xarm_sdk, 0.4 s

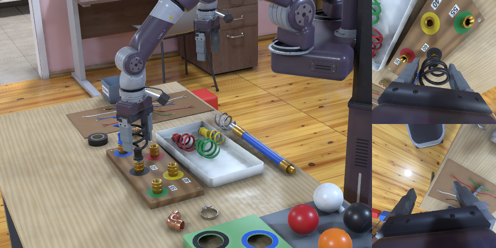R 413 27 178, 0 0 -100, 0 100 0, 94. L 337 608 108, -1 -1 -100, 11 99 -1, 72. Camera -513 1854 803, 45 -80 -40, -88 -47 -4
right.set_servo_cartesian([413.1, 26.7, 177.5, -179.9, -0.1, -180.0])
right.set_gripper_position(850)
left.set_servo_cartesian([337.4, 608.0, 108.3, -179.6, -0.3, 173.5])
left.set_gripper_position(648)

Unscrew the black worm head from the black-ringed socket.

left.set_servo_cartesian([337.4, 608.2, 108.6, -179.6, 0.1, 117.3])
